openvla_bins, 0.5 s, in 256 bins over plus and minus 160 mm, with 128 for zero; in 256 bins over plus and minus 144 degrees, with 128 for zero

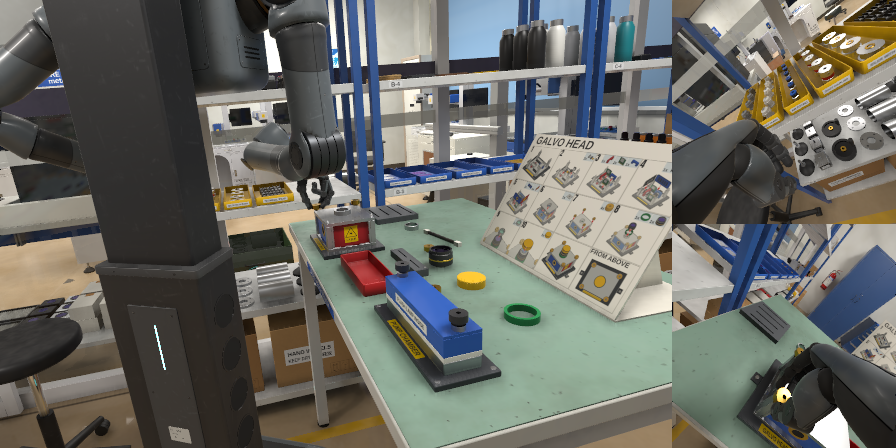R -59 -58 1196, 8 96 27, 95 -15 27, 18, tips 17 30 123, 25 63 124, 6 65 124, -14 43 57. L -537 -11 1257, 10 96 27, 46 20 -87, 12, tips 16 -32 123, 25 -61 124, 6 -61 125, -13 -40 67. Base. Camera 377, -8 -96 -28

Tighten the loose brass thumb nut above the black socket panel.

128 128 128 128 132 129 8 128 128 128 128 128 128 128 127 128 128 128 128 128 128 128 128 128 128 33 128 128 128 128 128 128 128 128 128 128 128 128 128 128 128
